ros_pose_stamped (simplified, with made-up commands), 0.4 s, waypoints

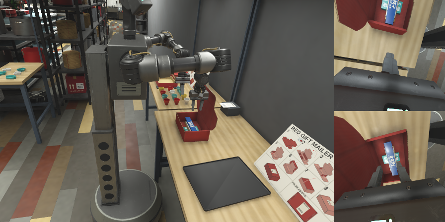R 459 -26 205, 1 4 -100, -100 -3 -1, 40. L 428 260 185, 1 -34 -94, -100 -3 0, 0. Base. Camera 77 -1100 787, 15 86 -48, 99 -14 6
right_pose: {position: {x: 0.4588, y: -0.0262, z: 0.2053}, orientation: {x: -0.718, y: 0.695, z: 0.010, w: 0.020}}
right_gripper: {position: 0.0403}
left_pose: {position: {x: 0.4283, y: 0.2601, z: 0.1855}, orientation: {x: 0.707, y: -0.685, z: 0.126, w: 0.121}}
left_gripper: {position: 0.0000}
base: {forward: 0.0000, left: 0.0000, turn_left: 0.000}

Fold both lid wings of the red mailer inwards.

right_pose: {position: {x: 0.4915, y: -0.1135, z: 0.2494}, orientation: {x: -0.716, y: 0.694, z: 0.048, w: 0.053}}
left_pose: {position: {x: 0.4766, y: 0.2167, z: 0.2503}, orientation: {x: 0.713, y: -0.690, z: 0.087, w: 0.086}}
left_gripper: {position: 0.0400}
